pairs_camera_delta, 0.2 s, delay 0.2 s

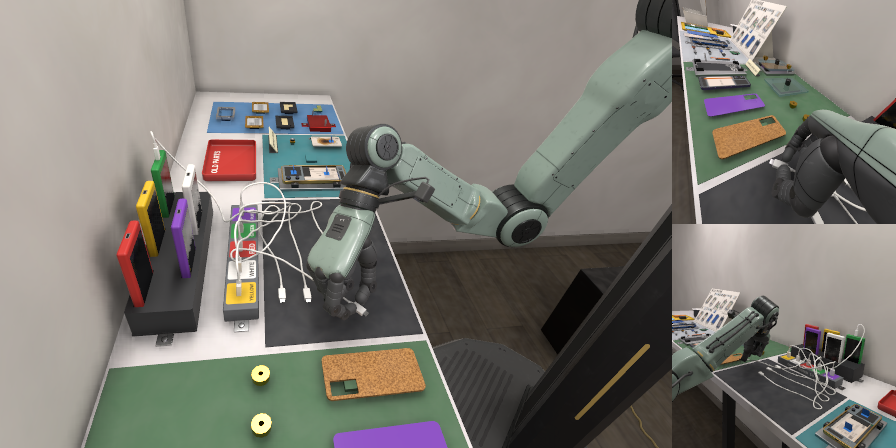R 31 138 638, 18 88 45, -68 44 -59, 0, tips 22 42 129, 24 69 131, 8 54 77, -14 51 69. Base. Camera 532, 9 -79 -61

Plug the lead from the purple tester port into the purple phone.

position x=-38 y=+42 z=-43 rotation rx=-3.2 ry=+19.7 rz=+14.3 thumb thumb_x=+1 thumb_y=+9 thumb_z=-4 index index_x=+2 index_y=-9 index_z=-5 middle middle_x=+0 middle_y=+0 middle_z=-2 ring ring_x=+0 ring_y=+1 ring_z=-1 | base forward=+0 left=+0 turn_left=+0.0
